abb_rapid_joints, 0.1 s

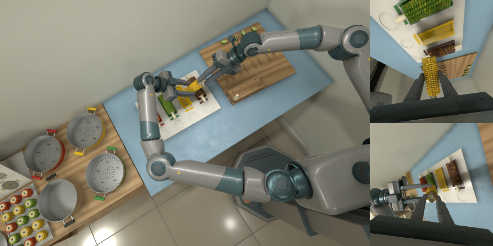R joints 107 -8 -98 70 -56 43 84, 589 356 237, 0 71 -71, -26 -68 -68, 30. L joints 80 68 -66 80 -53 93 107, 591 421 183, 0 -71 -71, 100 0 0, 45. Torso joints 617. Base. Camera 187 499 1086, 26 -1 -96, -27 -96 -7
T_ROB_R: MoveAbsJ [107.1,-7.8,-97.6,69.9,-56.4,43.4,84.4], vmax, fine, tool0;
T_ROB_R: g_MoveTo 30.1;
T_ROB_L: MoveAbsJ [80.3,67.9,-66.2,79.7,-52.6,92.7,106.7], vmax, fine, tool0;
T_ROB_L: g_MoveTo 45.2;
Set_torso [617.2];
Set_base [0.0,0.0,0.0];

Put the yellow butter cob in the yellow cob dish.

T_ROB_R: MoveAbsJ [107.6,-6.8,-97.3,70.7,-56.2,43.8,84.5], vmax, fine, tool0;
T_ROB_L: MoveAbsJ [80.3,68.0,-66.1,79.7,-52.5,92.7,106.7], vmax, fine, tool0;
T_ROB_L: g_MoveTo 33.1;
Set_base [-0.1,0.2,0.0];
